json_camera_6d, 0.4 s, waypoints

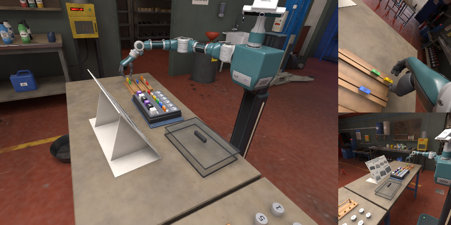R -304 -273 1322, -4 85 53, -89 21 -41, 29, tips 15 25 124, 23 69 125, 6 69 125, -10 40 66, -21 39 60. Base. Camera 545, 5 -85 -53
{"arm": {"position": [-0.304, -0.273, 1.322], "rotation": [0.455, 0.488, -0.745, -0.890, 0.208, -0.406], "gripper": 0.029, "thumb": [0.015, 0.025, 0.124], "index": [0.023, 0.069, 0.125], "middle": [0.006, 0.069, 0.125], "ring": [-0.010, 0.040, 0.066], "little": [-0.021, 0.039, 0.060]}, "base": [0.000, 0.000, 0.000]}

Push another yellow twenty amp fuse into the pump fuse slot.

{"arm": {"position": [-0.304, -0.252, 1.334], "rotation": [0.453, 0.485, -0.748, -0.890, 0.201, -0.409], "gripper": 0.018, "thumb": [0.015, 0.029, 0.124], "index": [0.023, 0.062, 0.125], "middle": [0.007, 0.062, 0.125], "ring": [-0.010, 0.040, 0.066], "little": [-0.021, 0.039, 0.059]}, "base": [0.000, 0.000, 0.000]}
